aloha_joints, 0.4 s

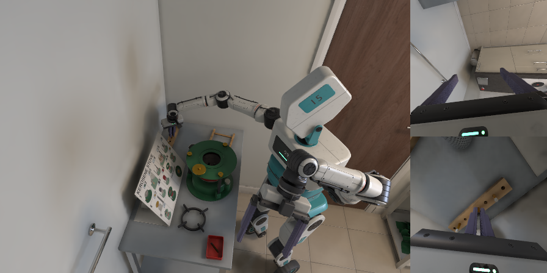R joints 76 67 -95 47 87 -70 73, 443 -693 63, -1 -19 -98, 100 -1 0, 8. L joints 156 26 -132 60 -66 94 -108, 551 342 618, 48 28 -83, -76 60 -24, 128. Torso joints 389. Base. Camera 878 569 1398, -33 -62 -71, -90 44 4
[2.718, 0.451, -2.297, 1.043, -1.160, 1.632, -1.881, 1.00, 1.329, 1.174, -1.657, 0.816, 1.525, -1.222, 1.267, 0.07, 0.389, 0.000, 0.000, 0.000]

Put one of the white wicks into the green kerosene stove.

[2.718, 0.452, -2.297, 1.045, -1.160, 1.632, -1.881, 1.00, 1.381, 1.204, -1.642, 0.860, 1.492, -1.282, 1.277, 0.00, 0.389, 0.000, 0.000, 0.000]
